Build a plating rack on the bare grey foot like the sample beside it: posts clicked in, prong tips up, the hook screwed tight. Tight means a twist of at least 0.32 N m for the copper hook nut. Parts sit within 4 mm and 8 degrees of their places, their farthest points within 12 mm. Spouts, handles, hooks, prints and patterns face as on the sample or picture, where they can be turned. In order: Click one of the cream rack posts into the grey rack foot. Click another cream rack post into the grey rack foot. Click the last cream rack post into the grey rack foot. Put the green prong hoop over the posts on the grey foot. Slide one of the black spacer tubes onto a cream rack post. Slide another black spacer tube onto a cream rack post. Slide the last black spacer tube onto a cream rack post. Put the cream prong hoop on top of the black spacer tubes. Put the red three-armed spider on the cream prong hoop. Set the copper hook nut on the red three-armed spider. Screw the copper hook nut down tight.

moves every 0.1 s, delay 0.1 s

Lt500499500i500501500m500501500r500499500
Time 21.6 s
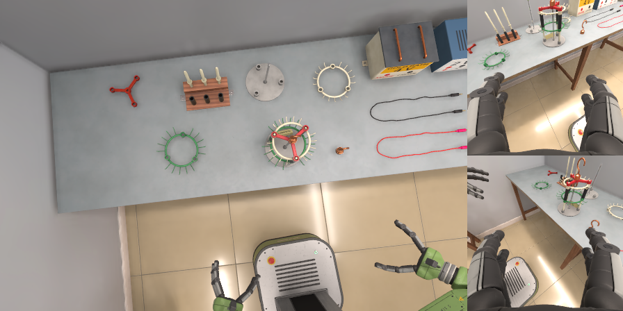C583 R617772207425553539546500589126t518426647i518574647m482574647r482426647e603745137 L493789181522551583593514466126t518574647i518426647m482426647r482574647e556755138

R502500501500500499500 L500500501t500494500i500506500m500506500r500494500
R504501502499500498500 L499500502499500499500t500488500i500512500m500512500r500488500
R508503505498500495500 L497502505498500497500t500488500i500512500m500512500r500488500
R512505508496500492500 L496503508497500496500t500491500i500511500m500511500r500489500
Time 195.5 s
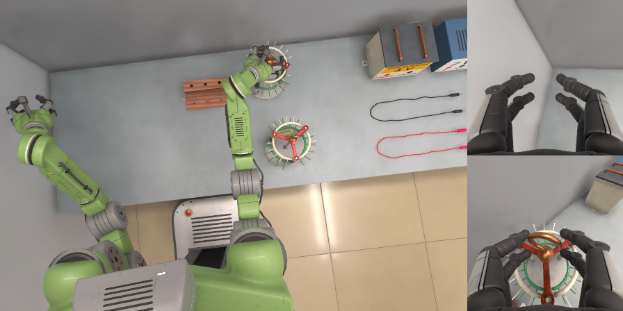C583 R525780368548561563579501439048t518468647i518532647m482533645r482467645e502768255 L340740315450561562587538532034t518525647i518475647m482474646r482527646e395757227

hold
hold
hold
R497497495
R494496491
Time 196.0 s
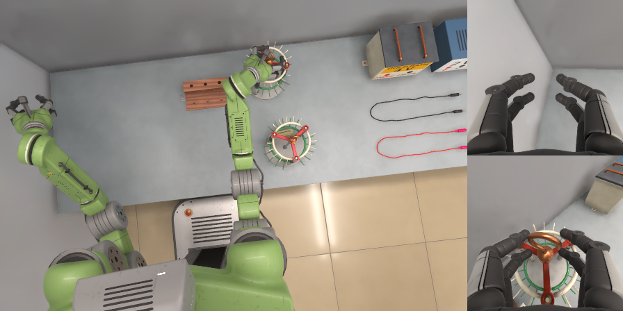C583 R525780367548561563579501439048t518468647i518532647m482531646r482469646e502768255 L340740315450561562587538532034t518525647i518475647m482474646r482527646e395757227

R489493485
R486491480499500500500
R486484480497500502500
R489479483494500504500
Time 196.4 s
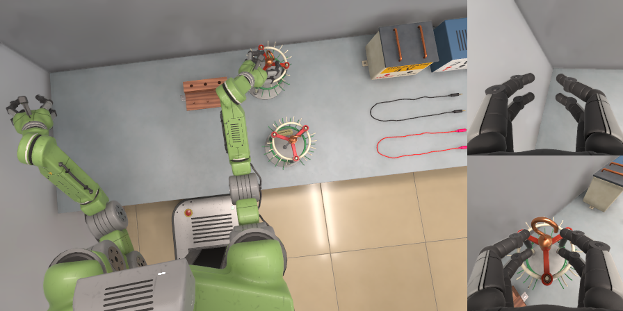C583 R520777361548562563579501439048t518468647i518532647m482531646r482469646e501769252 L340740315450561562587538532034t518525647i518475647m482474646r482527646e395757227

R492476488492499506500
R494477492491500506500
R497482494493500505500
R499488496495500503500
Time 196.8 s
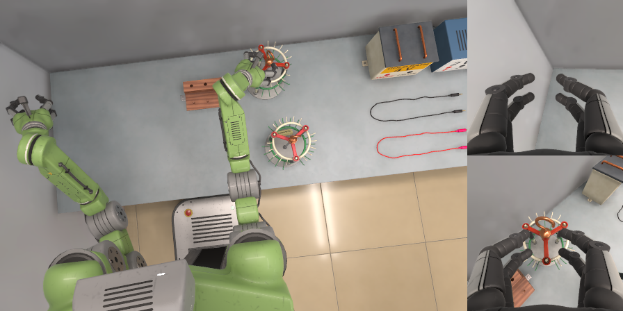C583 R516768356542571556580500440048t518468647i518532647m482531646r482469646e500763254 L340740315450561562587538532034t518525647i518475647m482474646r482527646e395757227

R500494497
hold
hold
hold
R501498500497495498500t500503500i500497500m500498500r500502500
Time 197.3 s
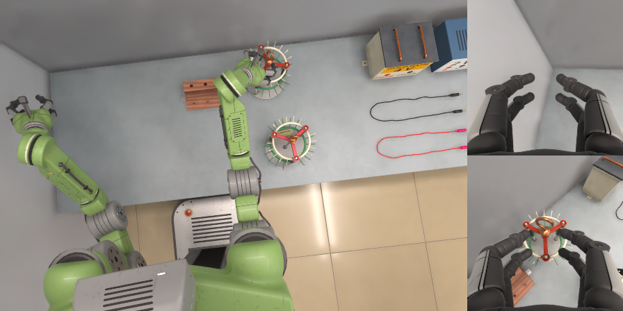C583 R516767356541574554580500440048t518468647i518532647m482531646r482469646e500760256 L340740315450561562587538532034t518525647i518475647m482474646r482527646e395757227

R501496500493488496500t500509500i500491500m500492500r500508500
R502492501487477493500t500512500i500488500m500488500r500511500
R504490502482467490500t500513500i500487500m500488500r500511500
R505489502479460487500t500506500i500489500m500489500r500511500
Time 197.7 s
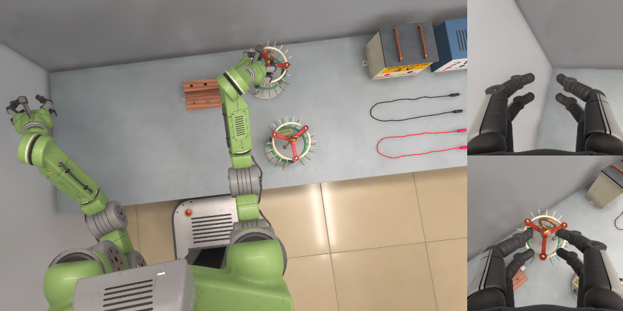C583 R516765356536577553589489456034t518476647i518525647m482525647r482475646e501758258 L340740315450561562587538532034t518525647i518475647m482474646r482527646e395757227

R504489503477456486500t500506500i500494500m500495500r500504500
R504489504477454485500i500496500m500496500r500505500
R504489504478452486500t500508497i500490496m500491497r500509497
R505491504479451486500t500501500i500499500m500499500r500502500e509476524
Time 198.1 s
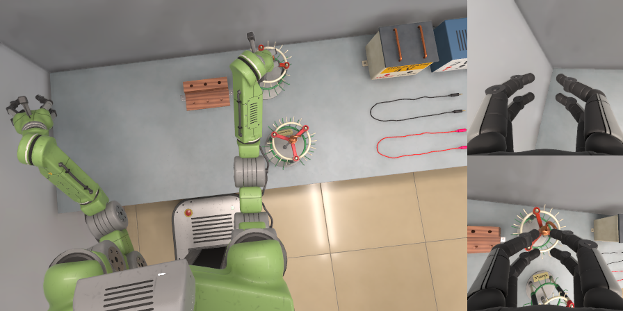C583 R517761358522587543591466522015t518485647i518515647m482516647r482483646e505749266 L340740315450561562587538532034t518525647i518475647m482474646r482527646e395757227

R505492505481451487500i500501500e508478525
R505494506482450489500e508479524
R505495506484449491500
R506498506486449492500
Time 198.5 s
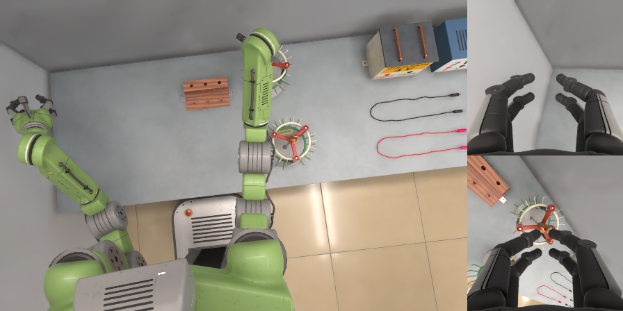C583 R519758360513595529544468584012t518486647i518514646m482514646r482486646e508739276 L340740315450561562587538532034t518525647i518475647m482474646r482527646e395757227

R506499506487448494500
R506500505489447495500e508478515 Le500501501
R505501505491447495500e507479512 Le500501501
R503502504493447496500e505486512
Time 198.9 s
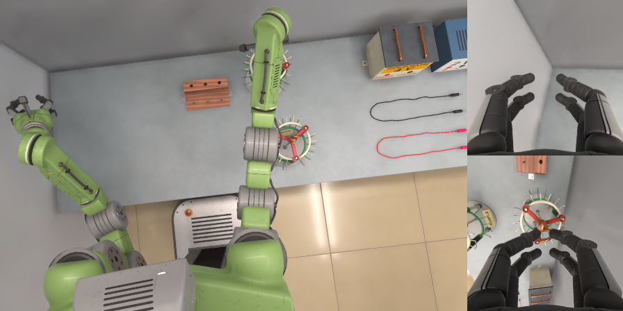C583 R521758363505599516469486594013t518486647i518514646m482515646r482486646e512730283 L340740315450561562587538532034t518525647i518475647m482474646r482527646e395757227

R503502503494446496500e504488511 Le499501502
R503502502495446497500
R503501502495446497500e503489510 Le500501502
R502502502496445497500
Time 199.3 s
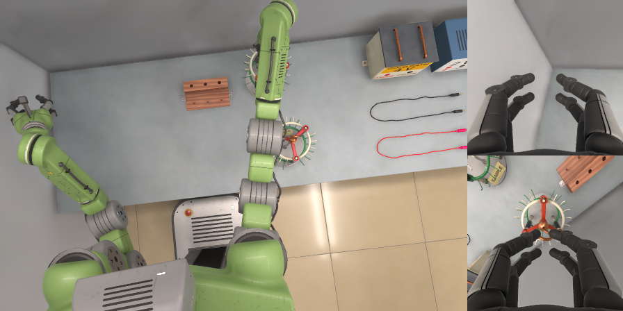C583 R522759364501600508411497546013t518486647i518514646m482515646r482486646e514724287 L340740315450561562587538532034t518525647i518475647m482474646r482527646e395758228

R502502502497446498500e502492509 Le499501502
R501502501497450499500
R501502500497455499500
R501501499498466499500
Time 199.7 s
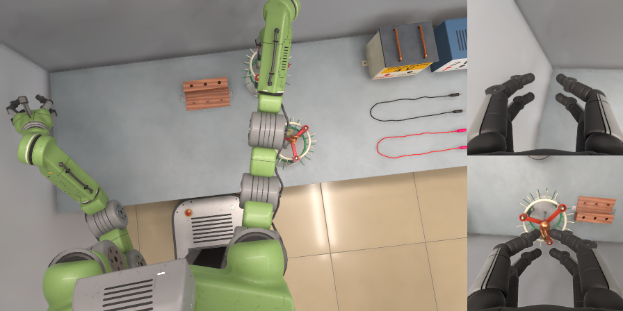C583 R523761366499600502404500471013t518486647i518514646m482515646r482486646e515721291 L340740315450561562587538532034t518525647i518475647m482474646r482527646e395758228

R501500499500479500500
R500500498500490500500
hold
hold
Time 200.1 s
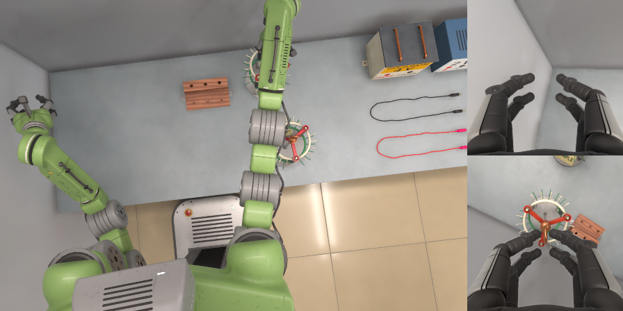C583 R524762366499600500421499439013t518486647i518514646m482515646r482486646e516721292 L340740315450561562587538532034t518525647i518475647m482474646r482527646e395758228

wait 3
R499498498
R499498497
hold
hold
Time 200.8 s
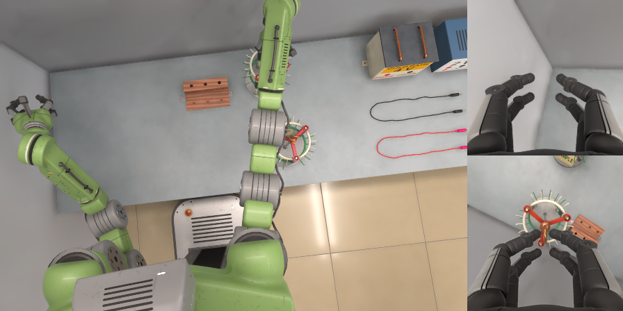C583 R524761366500600500421500439013t518486647i518514646m482515646r482486646e515721292 L340740315450561562587538532034t518525647i518475647m482474646r482527646e395758228

hold
R500508498500502500500
R500516498500505500500
R500520498500506499500
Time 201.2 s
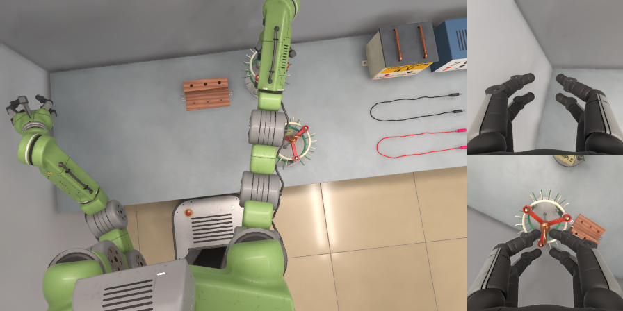C583 R523764366500600500419500441013t518486647i518514646m482515646r482486646e515721292 L340740315450561562587538532034t518525647i518475647m482474646r482527646e395758228

R500518499501510500500
R500511499501528500500
R500503498500547500500
R500498498500557500500 L500499498
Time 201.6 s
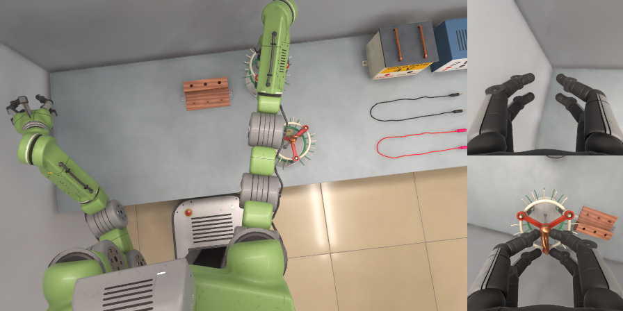C583 R524770366500600500405500468013t518485647i518514646m482516647r482486646e515726291 L340740315450561562587538532034t518525647i518475647m482474646r482527646e395758228

R500499497500558500500m500498500
R500499498500559500500t500501499
R499499498500559500500t500502499e499492500
R499499498500559500500e500497500
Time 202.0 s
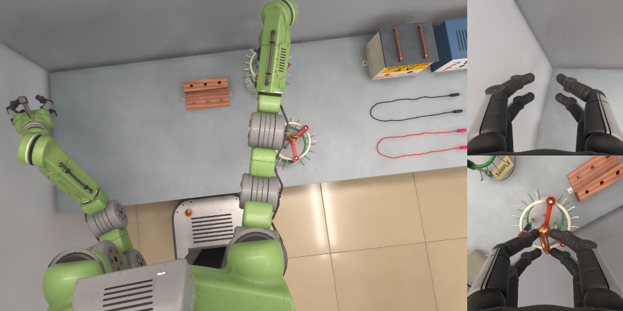C583 R524770366500600500414500550014t518484647i518514646m482516647r482486646e515721290 L340740314450561562587538532034t518525647i518475647m482474646r482527646e395758228

R500499498500559500500m500497499
R500499498501559500500e500499501
R499499498501559500500t500503499e500505501
R499499498500559500500e500501502 Le501496498
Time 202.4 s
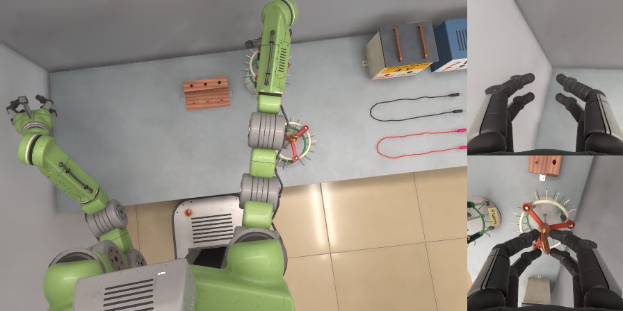C583 R524770366500600500482500598014t518485647i518514646m482515647r482486646e515720290 L340740314450561562587538532034t518525647i518475647m482474646r482527646e395758228

R500498499500560500500e500498503
R500499498501560500500t500503499m500497499e500499501 Le501499499
R500500497500559500500m500499499e501500501
R500499498500559500500e500500502
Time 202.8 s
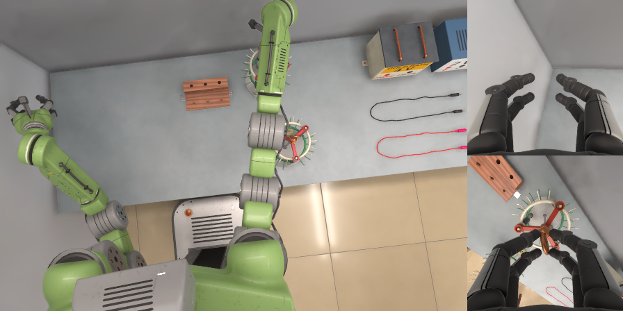C583 R524770366500600500563500577013t518485647i518514646m482514647r482486646e515720290 L340740314450561562587538532034t518525647i518475647m482474646r482527646e395758228

R500499499501559500500e500501502
R500499498501560500500e500500501
R500499498500560500500e500499502
R500499498500560500500m500498500
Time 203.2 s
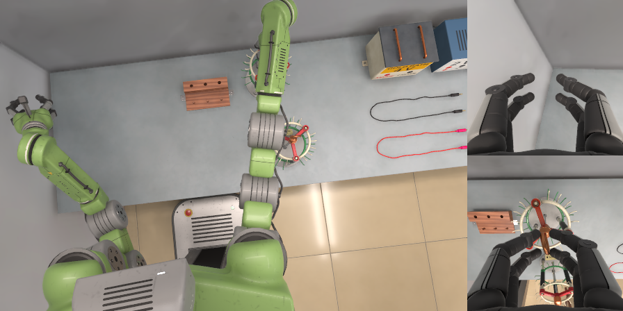C583 R523770366500600500600500502013t518486647i518514646m482515646r482486646e515720290 L340740315450561562587538532034t518525647i518475647m482474646r482527646e395758228

R500498498501554500500e500495500
R500491498501528500500
R500483498500501500500e500492502
R500477498500486500500e500490504 Le501498500
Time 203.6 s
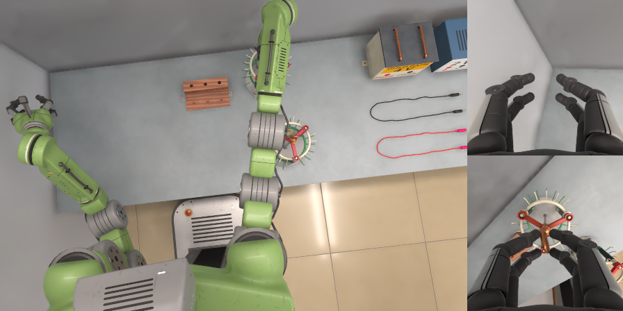C583 R524768366500600500585500448012t518486646i518514646m482514647r482486646e515719289 L340740315450561562587538532034t518525647i518475647m482474646r482527646e395758228

R500480498500480500500t500499500m500501500
R500488498500465500500m500501500
R500496498500450500500
R500499499500441500500
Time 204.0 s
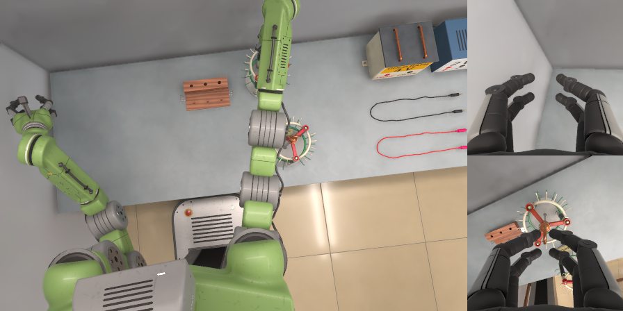C583 R524761366500600500599500486012t518486646i518514646m482514647r482486646e515716290 L340740314450561562587538532034t518525647i518475647m482474646r482527646e395757228

R499499499500439500500
R500499498500440500500
R500500497500440500500
R500499497500439500500e500500502 Le500501501
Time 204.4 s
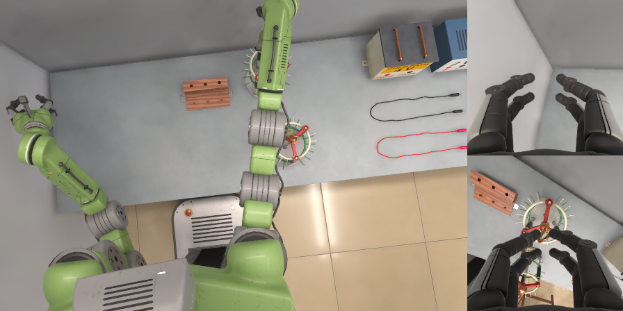C583 R524761366500600500574500567013t518486646i518514646m482514647r482486646e515719291 L340740315450561562587538532034t518525647i518475647m482474646r482527646e395757228

R500499498500439500500
R500499498500440500500
R500500498500440499500
R500499498500440499500
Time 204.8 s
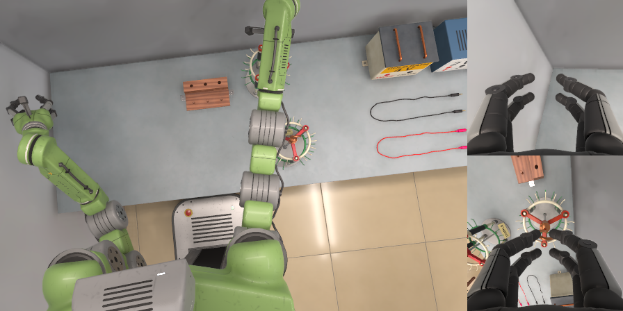C583 R524761366500600500494500600013t518486646i518514646m482514647r482486646e515721292 L340740314450561562587538532034t518525647i518475647m482474646r482527646e395758228

R499499498500440500500
R499499498500440500500
R500499498500440500500
R500499498500439500500
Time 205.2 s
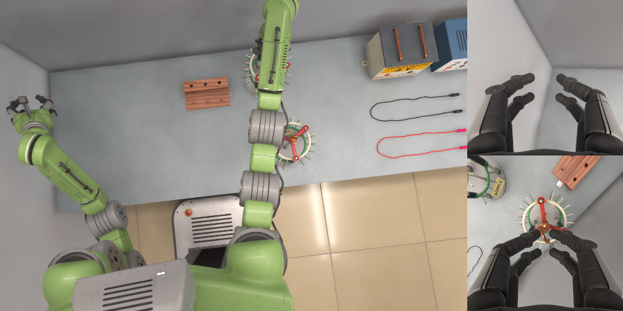C583 R523761366500600501419500559013t518486646i518514646m482514647r482486646e515724293 L340740315450561562587538532034t518525647i518475647m482474646r482527646e395758228

R500499498500439500500
R500499498500440499500
R500499497500440499500
R499499497500440500500
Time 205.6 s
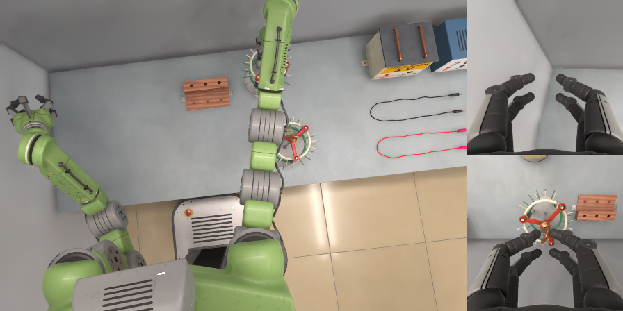C583 R524762366500600500403500475013t518486646i518514646m482514647r482486646e515726294 L340740315450561562587538532034t518525647i518475647m482474646r482527646e395758228

R500498497500440500500
R500499497500440500500
R500499497500444500500
R499499498500464500500
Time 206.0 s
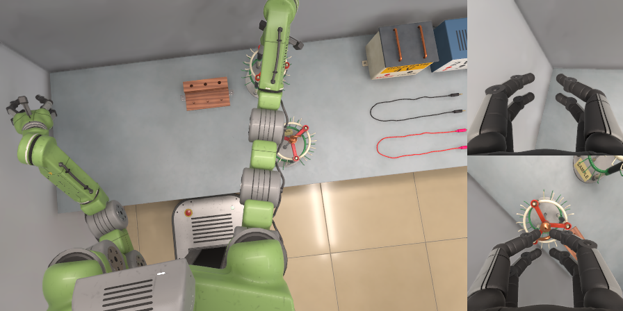C583 R524761366500600500457500410013t518486646i518514646m482514647r482486646e516727294 L340740315450561562587538532034t518525647i518475647m482474646r482527646e395758228

R500499497500486500500
hold
R500499497
hold
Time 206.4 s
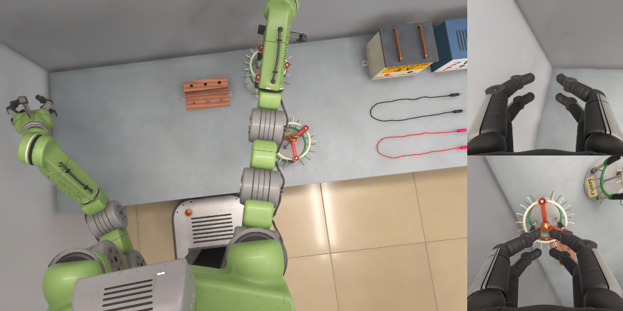C583 R524761366500600500478500402013t518486646i518514646m482514647r482486646e516727294 L340740315450561562587538532034t518525647i518475647m482474646r482527646e395758228

hold
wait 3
R499499496
hold
hold
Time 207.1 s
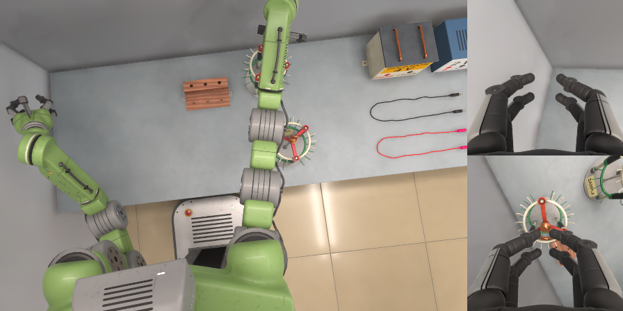C583 R523762366500600500478500402013t518486646i518514646m482514647r482486646e516727294 L340740315450561562587538532034t518525647i518475647m482474646r482527646e395758228

hold
hold
R500507498500507500500
R501515498501514500500
R501519498501517499500
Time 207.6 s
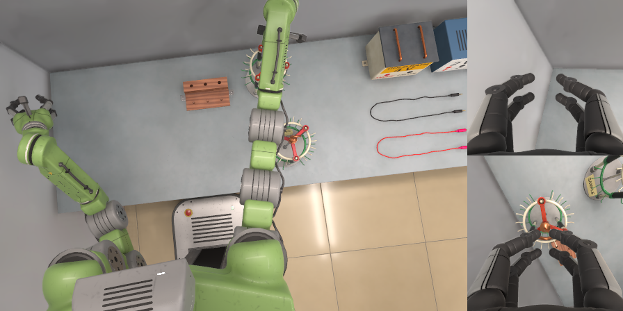C583 R523763366500600500474500403013t518486646i518514646m482514647r482486646e515727294 L340740314450561562587538532034t518525647i518475647m482474646r482527646e395758228

R500518497500520500500
R499510497500535500500
R500503497500551500500
R500499498500559500500
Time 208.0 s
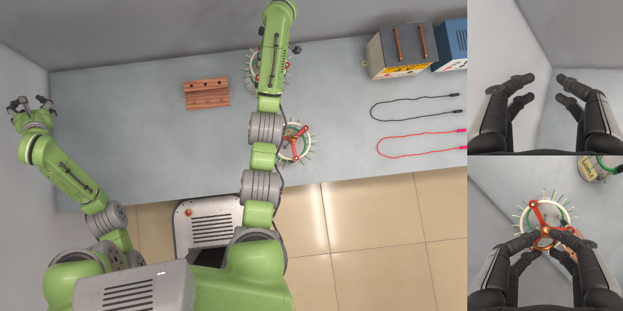C583 R524770366500600500443500418013t518486646i518514646m482514647r482486646e515732293 L340740315450561562587538532034t518525647i518475647m482474646r482527646e395758228

R500499498500560500500
R500498498501560500500
R500499498501560500500
R500499498500561500500
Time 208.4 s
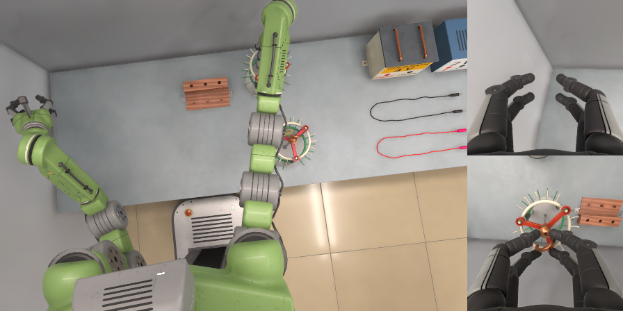C583 R524770366500600500400500491012t518486646i518514646m482514647r482486646e515730292 L340740314450561562587538532034t518525647i518475647m482474646r482527646e395758228

R500499498500560501500
R500498498501560500500r500499501
R500499498501561500500
R500499498500560500500
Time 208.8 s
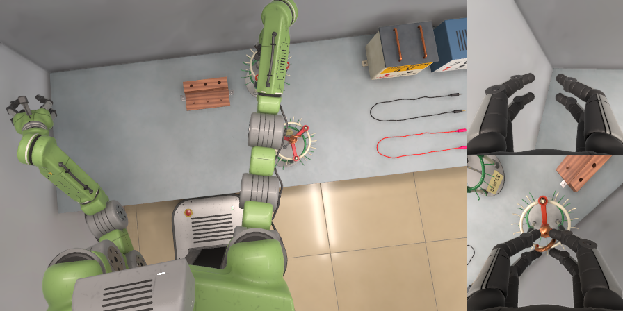C583 R524770366500600500430500571013t518486646i518514646m482514647r482486646e515726291 L340740315450561562587538532034t518525647i518475647m482474646r482527646e395758228

R500499498500560501500
R500499498501561501500e500491500
R500499498501560500500
R500499498500560500500i500500501e500496500
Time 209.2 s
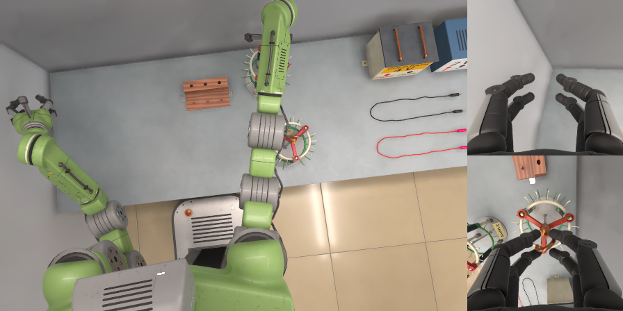C583 R524770366500600500511500599012t518486646i518514646m482514647r482486647e515721290 L340740315450561562587538532034t518525647i518475647m482474646r482527646e395757228

R500499498500560500500e500499501
R500499498500560500500e500500501
R500499498501560500500e500500500
R500499498501561500500e500499501
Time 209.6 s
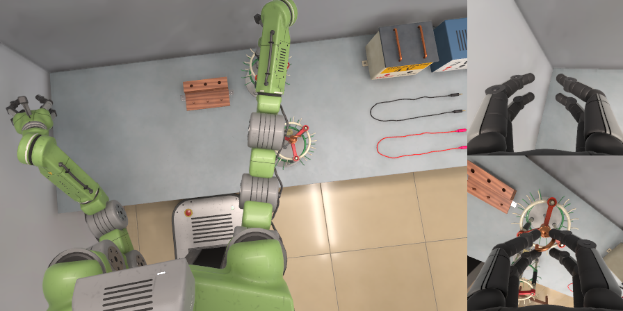C583 R524770366500600500583500555012t518486646i518514647m482514647r482485647e515720290 L340740315450561562587538532034t518525647i518475647m482474646r482527646e395758228

R500499498500561500500r500500499e500498501
R500499498500561501500e500497503
R500498498501554500500i500501499e500499502
R500491498501521500500
